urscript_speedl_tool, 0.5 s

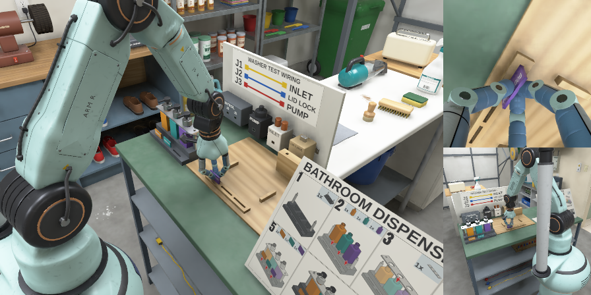R -14 635 743, 10 99 7, 79 -12 61, 3, tips 0 -12 147, 7 4 147, -6 4 147. Base. Camera 679, 0 59 81, 100 -1 0

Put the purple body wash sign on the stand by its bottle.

speedl(in_tool([0.000, 0.004, -0.042, 0.00, 0.00, 0.00]), a=5)
rq_move(255)
set_thumb([0.000, 0.000, 0.000])
set_index([0.000, 0.000, 0.000])
set_middle([0.000, 0.000, 0.000])
set_base([0.000, 0.000, 0.000])
